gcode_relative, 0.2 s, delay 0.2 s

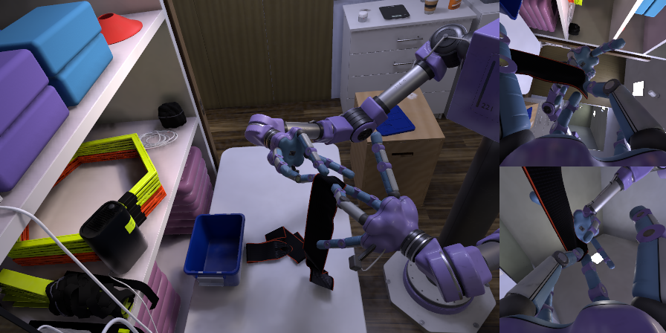R 696 -134 536, 0 100 9, -57 -7 82, 0, tips 0 -12 182, 116 0 177, 2 6 182, -115 0 177. L 696 -56 539, 0 -100 -5, 82 -3 58, 12, tips 0 15 179, 146 0 157, 0 -17 179, -142 0 161. Camera 1078 303 1140, -30 -66 -69, -83 54 -15

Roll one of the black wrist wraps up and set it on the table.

T2 G91 G1 X0.0 Y0.9 Z0.1 A0.0 B0.0 C0.0 S0.0
T2 M100 (thumb) 0.0 -2.8 0.1
T2 M100 (middle) 0.0 2.3 0.1
